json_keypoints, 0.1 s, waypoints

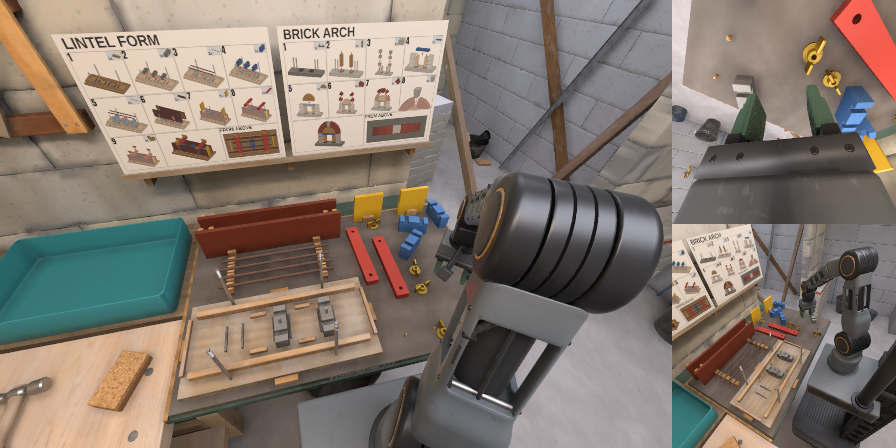R 359 -214 124, 1 0 -100, 67 75 1, 52. Base. Head -12 44. Camera 20 150 677, 70 -15 -69, -21 -98 0
{"arm": {"points": [358.7, -214.4, 244.4, 335.4, -240.6, 124.1, 383.3, -187.1, 124.6]}, "base": [0.0, 0.0, 0.000], "head": [-0.209, 0.767]}

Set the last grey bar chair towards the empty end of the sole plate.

{"arm": {"points": [356.1, -296.2, 233.2, 327.9, -318.7, 113.2, 384.9, -274.9, 113.2]}, "head": [-0.202, 0.762]}
